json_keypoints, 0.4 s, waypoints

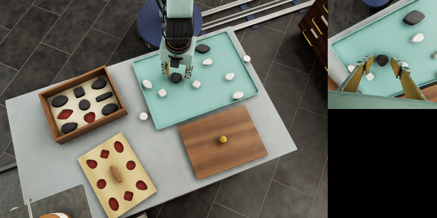R 726 -252 42, 0 0 -100, 55 83 0, 69. Camera 1200 -471 1083, -31 10 -94, 35 94 -2
{"arm": {"points": [725.6, -252.2, 161.7, 701.4, -289.0, 41.6, 750.4, -214.8, 41.9]}}

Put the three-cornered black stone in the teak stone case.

{"arm": {"points": [725.5, -252.1, 161.2, 708.7, -278.1, 41.1, 743.3, -225.6, 41.3]}}
